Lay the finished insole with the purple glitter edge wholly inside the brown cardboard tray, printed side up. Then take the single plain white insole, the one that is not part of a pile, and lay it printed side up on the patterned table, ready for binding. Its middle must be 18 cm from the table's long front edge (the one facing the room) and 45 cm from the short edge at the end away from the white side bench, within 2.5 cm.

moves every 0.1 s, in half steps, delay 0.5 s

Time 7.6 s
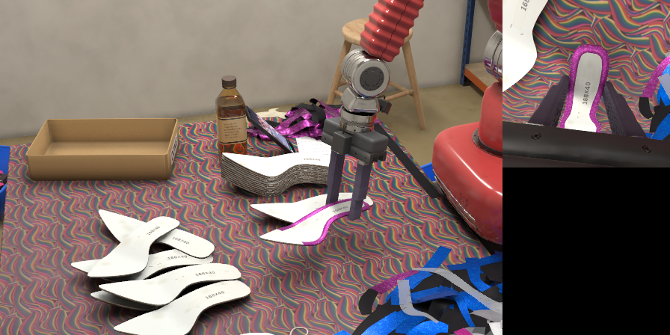C529 R535719597485598488562500422053

R420474567501516502500
R418478568500518500500
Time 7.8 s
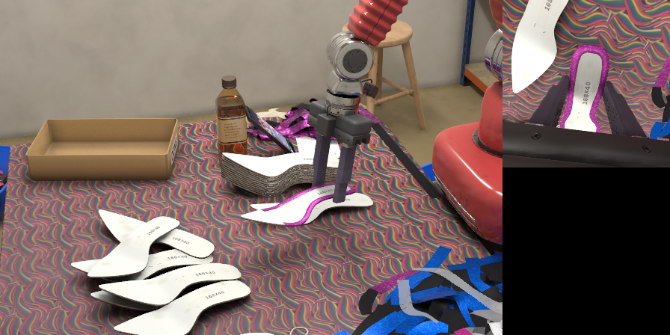C529 R527713603485598488558499418053

R416484569502518499500
R416486569503518501500
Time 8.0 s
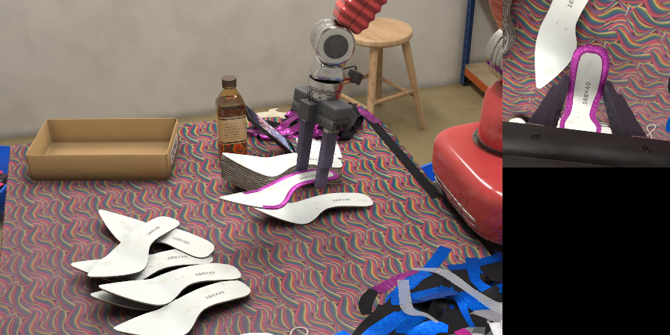C529 R519708610484598489554499416053

R416488569501518502500
R417492571501518502500
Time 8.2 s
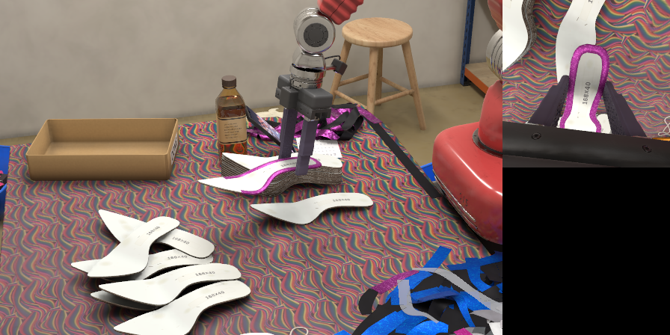C529 R510705617483598490548499413053

R417496571501518502500
R416498569501516502500
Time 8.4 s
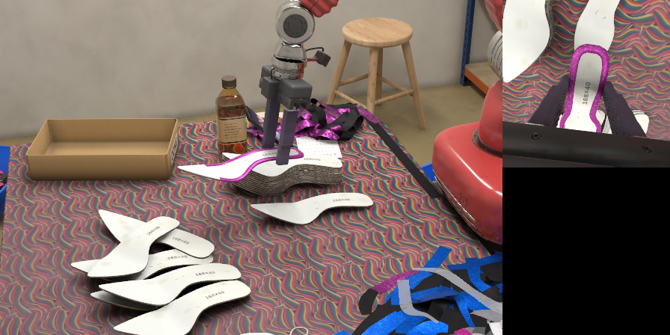C529 R502703625483598491542499409053

R416502569501516502500
R418506568501518502500
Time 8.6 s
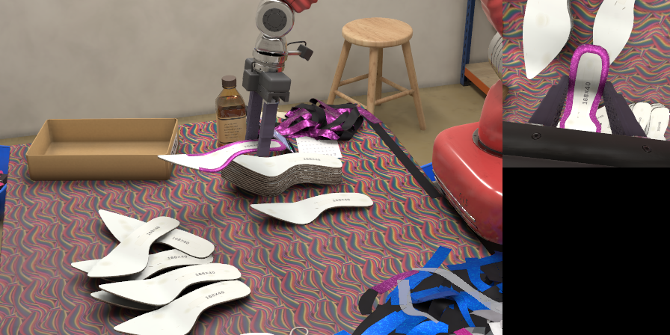C529 R495703631483598492538499407053

R419508570501518502500
R418510568501516502500
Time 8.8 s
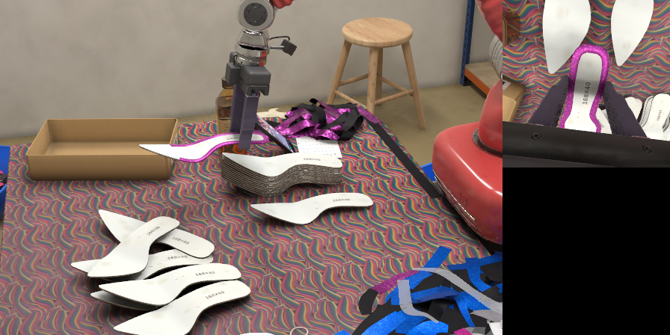C529 R484702640483598494530499405053

R416514569501516502500
R418518568501516502500
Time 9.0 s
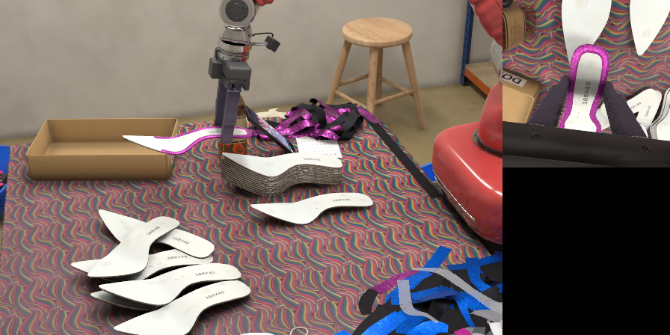C529 R475702648482598495525499403053

R419520570501514502500
R420522567501514502500
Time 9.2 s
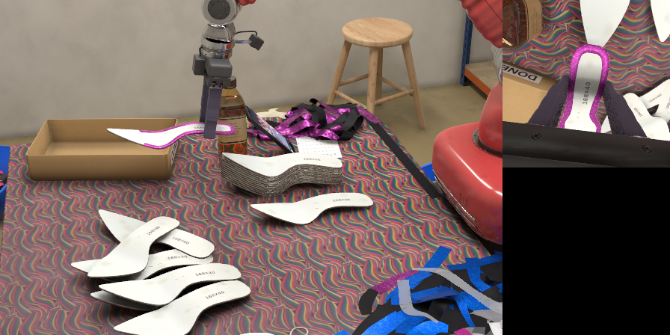C529 R466703655482598496518499402053

R426522562499512503500
R429522556500512504500
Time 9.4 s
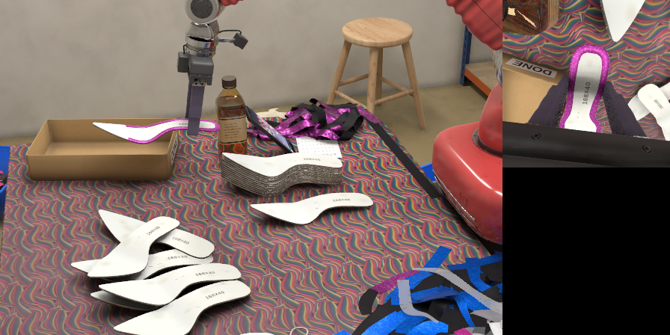C529 R457704662482598497512499401053

R439520548502510504500
R452518538
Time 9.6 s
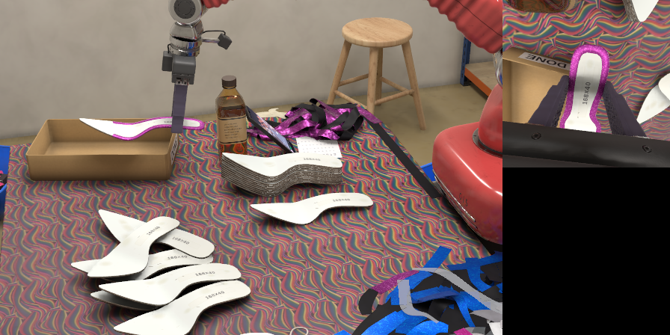C529 R448707670482598498506499400053

R461512533501504502500
R473506522
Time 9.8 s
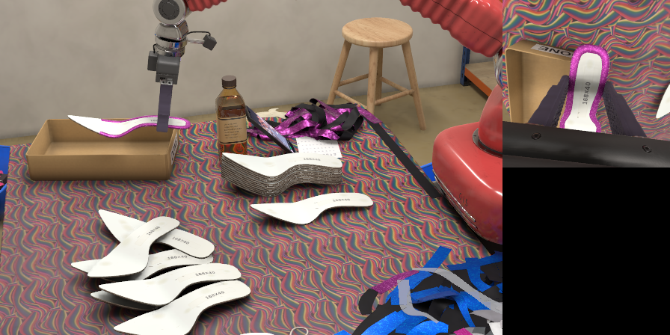C529 R440709677482598499501499400053

R489502510
hold
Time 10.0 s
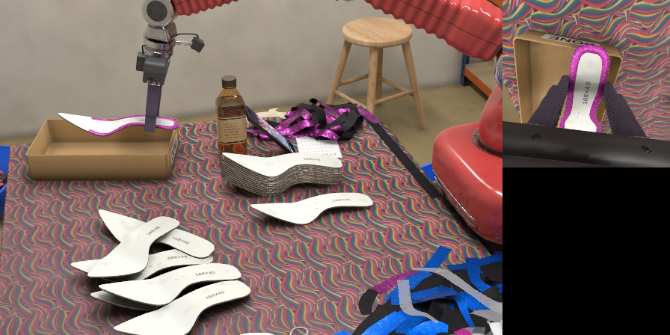C529 R433712683481598500497499400053

hold
R503520501
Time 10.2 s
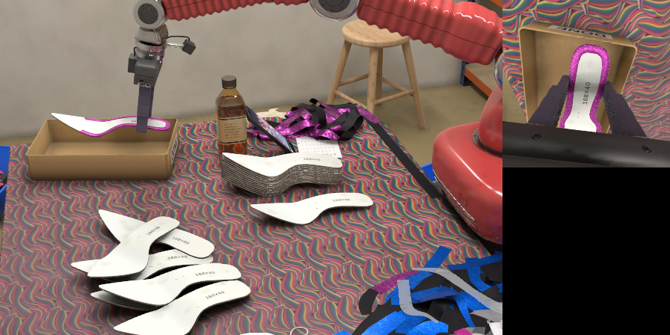C529 R429713686481598500496500400053

R503544501
R503564501
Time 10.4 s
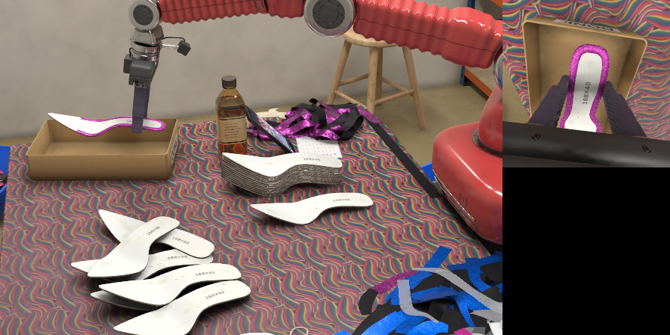C529 R426715688481598501495499400053

R501566502
R501562502
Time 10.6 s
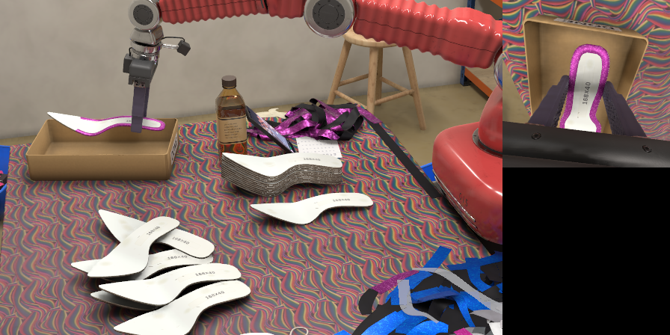C529 R426715689481598501495500400053

R500552500
R500538500
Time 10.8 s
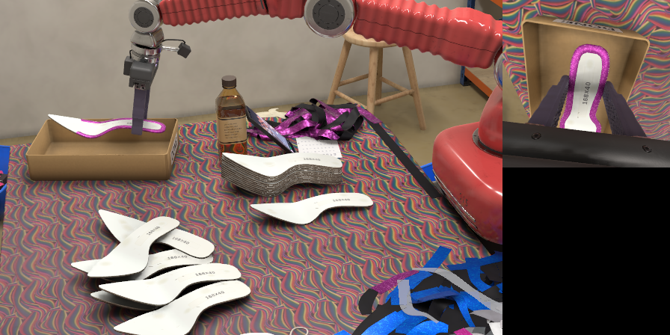C529 R426716689481598501495500400053

R500528500
R500512500
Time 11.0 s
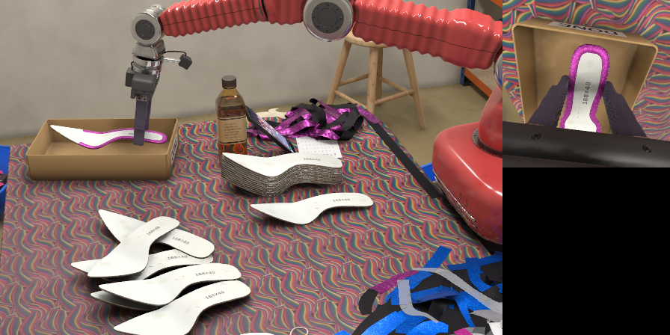C529 R426725689481598501495500400053

hold
hold
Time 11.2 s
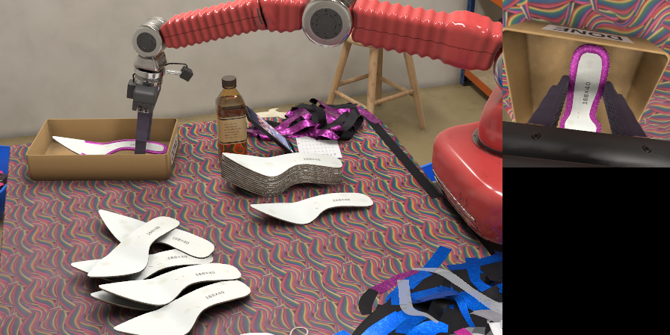C529 R426731689481598501495500400053

hold
hold
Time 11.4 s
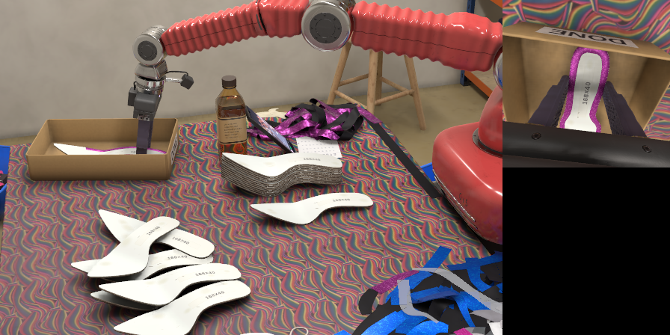C529 R426735689481598501495500400053

hold
hold
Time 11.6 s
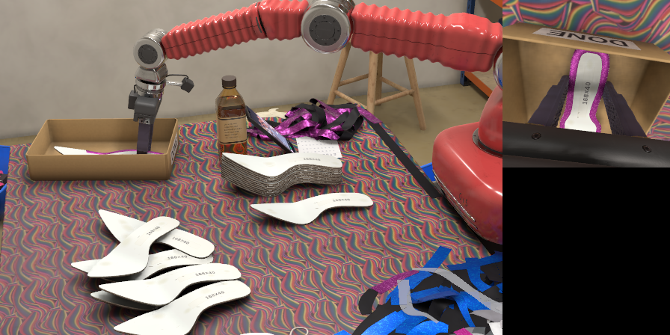C529 R426737689481598501495500400053

hold
R500496500500498500521
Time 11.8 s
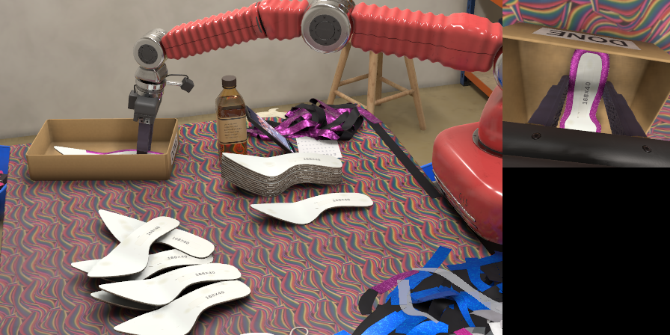C529 R426737689481598501495500400053

hold
hold
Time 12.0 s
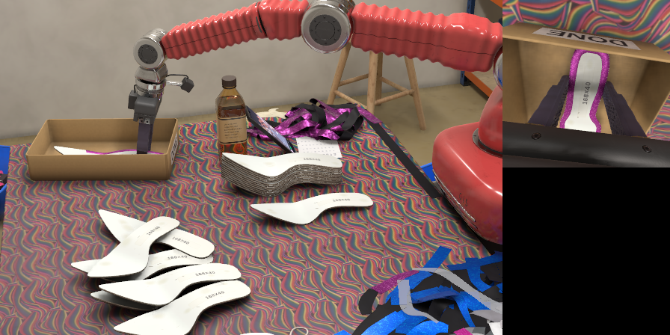C529 R426737689481598501495500400053

hold
hold
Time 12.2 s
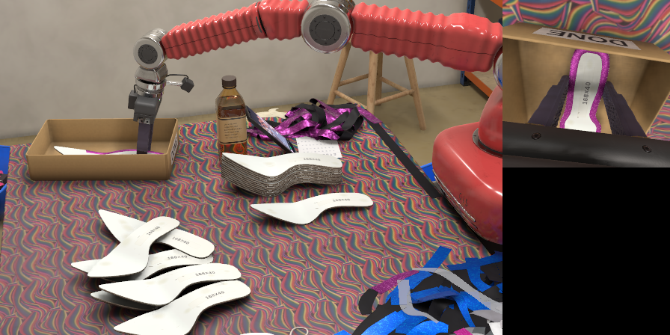C529 R426737689481598501495500400053

hold
hold
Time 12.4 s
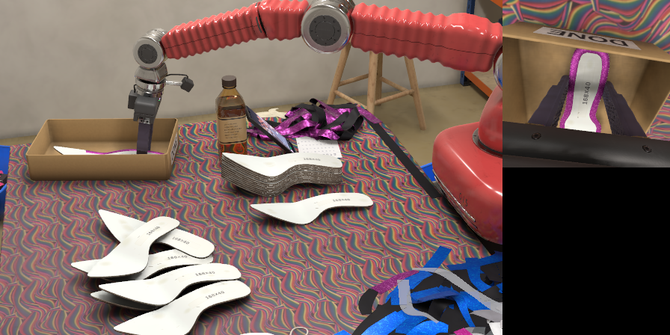C529 R426737689481598501495500400053

hold
hold
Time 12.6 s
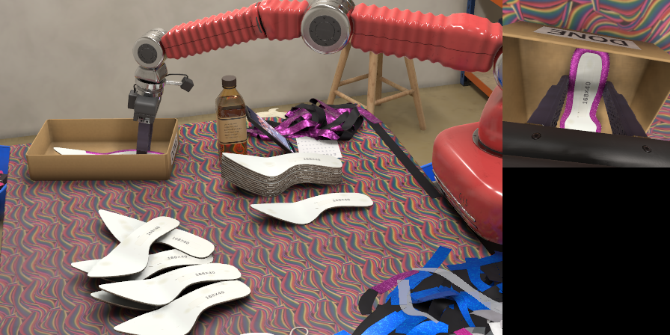C529 R426737689481598501496500400059

hold
R502466499500500500512
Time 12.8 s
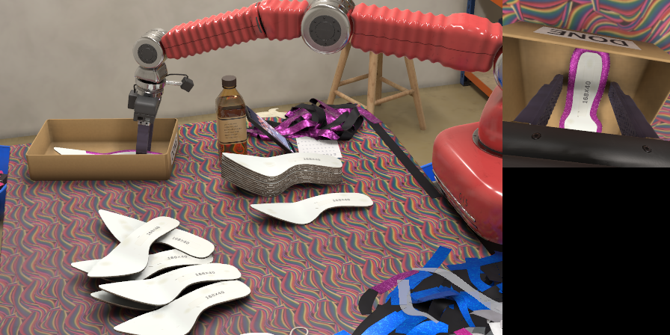C529 R426737689481598501495500400072

R507434496
R516408487501500497500
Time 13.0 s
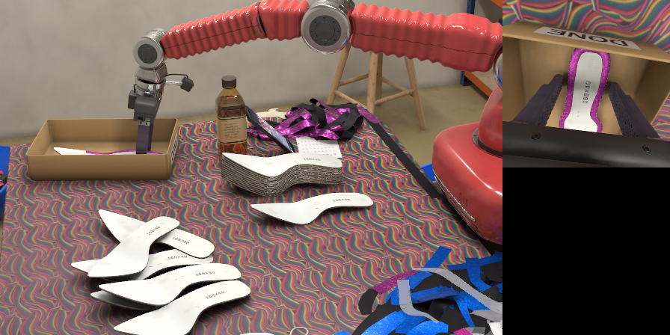C529 R426737689481598501495500400074

R529406477
R544410462501496493500
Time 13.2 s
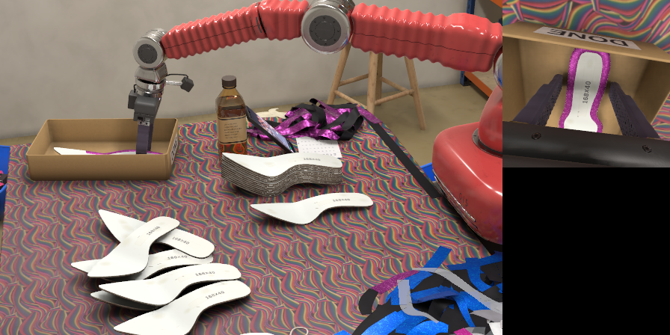C529 R426737689481598501495500400074

R560422450500494491500
R570442438501494488500
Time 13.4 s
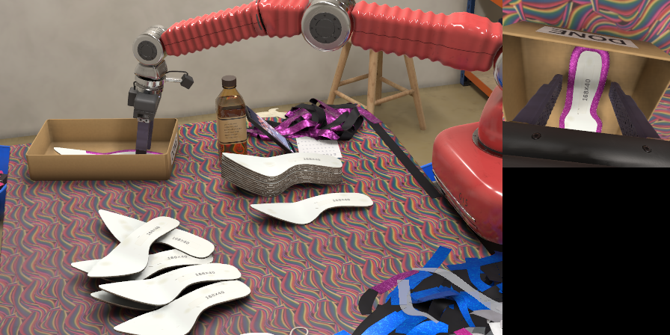C529 R426735689481598500495500400074

R579456434501494488500
R584472431500492487500
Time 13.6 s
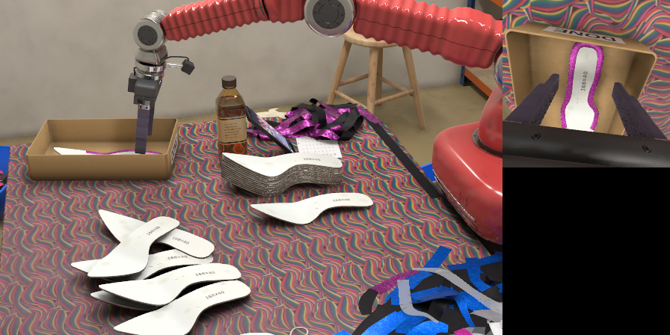C529 R428723687482598501495500400086

R587480432500492487500
R589488433502492486500
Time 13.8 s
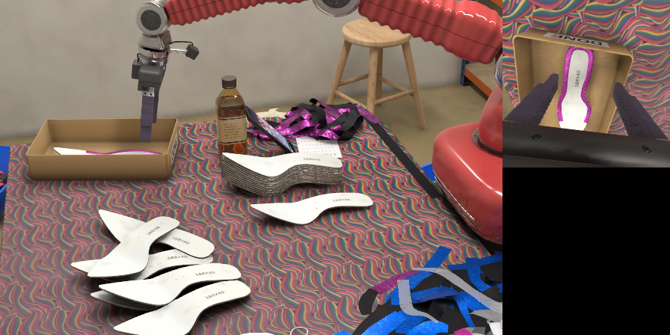C529 R433715683484599501497500400086

R592492434502492486500
R596496436502492486500
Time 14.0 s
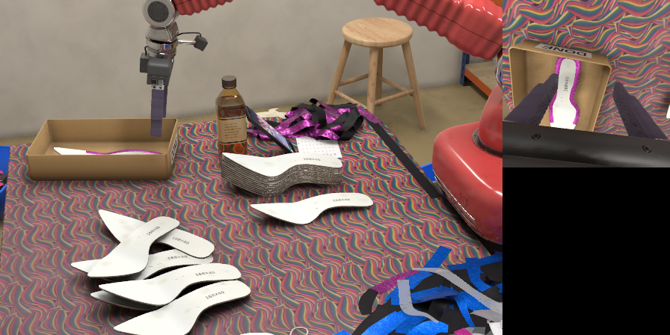C529 R439710678486599501499501400086

R598498442501492484500
R601502447499492485500
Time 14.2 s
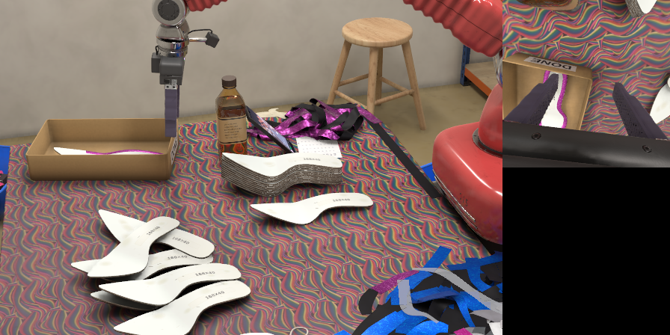C529 R450707668492600501502501400086

R601506452499492485500
R603508455502490486500
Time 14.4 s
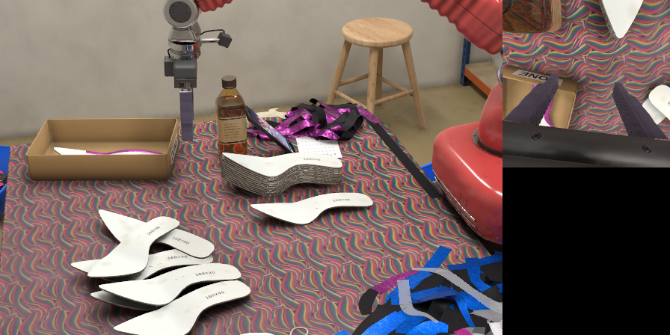C529 R459706661496600502505502400086

R603510460502490486500
R605512463500492487500
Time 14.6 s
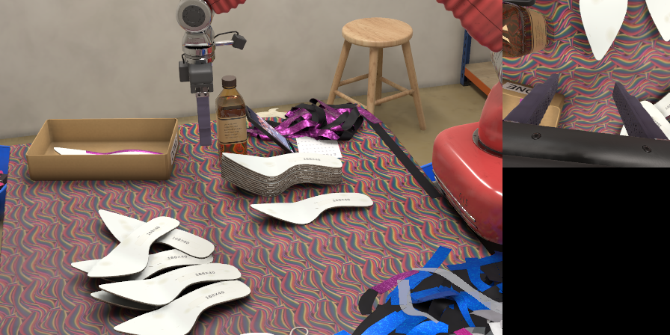C529 R470706655501600503508503400086

R605516468500494487500
R605520469500494487500
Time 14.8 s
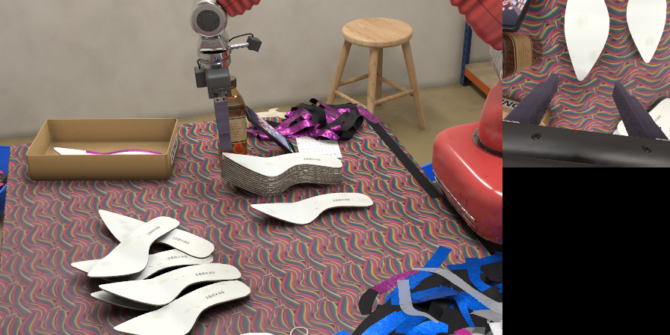C529 R480706649505600503511502401086

R604526470500492487500
R600534472501492488500
